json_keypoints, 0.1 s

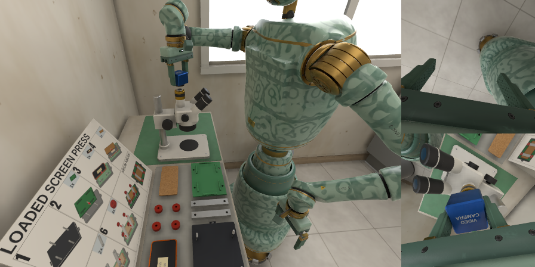R 437 -75 1090, 0 1 -100, 86 52 0, 50. L 137 338 624, 0 0 -100, 0 -100 0, 110. Base. Camera 536 637 1340, -20 -80 -57, -97 25 -2
{"right": {"points": [437.4, -76.4, 1209.8, 407.5, -93.4, 1089.6, 467.1, -57.4, 1089.9]}, "left": {"points": [137.5, 337.5, 743.7, 137.5, 272.5, 623.7, 137.5, 402.5, 623.7]}, "base": [0.0, 0.0, 0.000]}

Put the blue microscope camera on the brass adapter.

{"right": {"points": [439.6, -77.3, 1206.4, 414.6, -92.8, 1086.3, 464.3, -59.8, 1086.5]}, "left": {"points": [137.5, 337.4, 743.8, 137.5, 272.4, 623.8, 137.4, 402.4, 623.8]}, "base": [0.0, 0.1, 0.000]}
